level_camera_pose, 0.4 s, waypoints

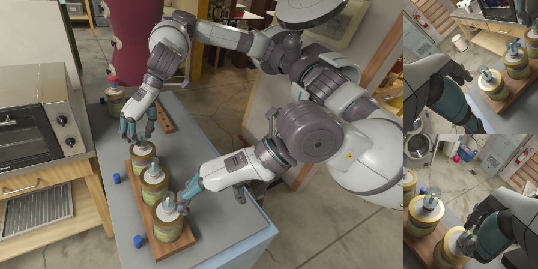R -146 475 524, 0 100 -2, -68 -1 -74, 25, tips 22 34 153, 34 80 155, 8 79 154. L 77 421 269, 0 100 0, 98 0 19, 111, tips 21 7 153, 34 -122 155, 9 -126 155. Camera 673, 7 64 76, 99 -11 0
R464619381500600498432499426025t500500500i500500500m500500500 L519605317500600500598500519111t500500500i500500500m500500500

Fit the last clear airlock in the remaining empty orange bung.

R464619381500600498432499426028t500498500i500503500m500503500 L511605317501600500600499498086t500491500i500517500m500518500
